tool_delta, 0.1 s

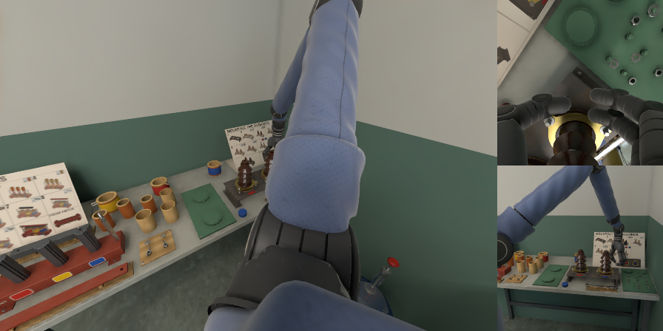R 165 545 905, -1 100 0, 94 1 -35, 24, tips 0 -24 158, 15 22 160, -15 22 160. Base. Head -68 32. Camera 642, 0 53 85, 100 0 0

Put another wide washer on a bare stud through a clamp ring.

R512521500499501547499t500500500i500500500m500500500 B500500500 E501500
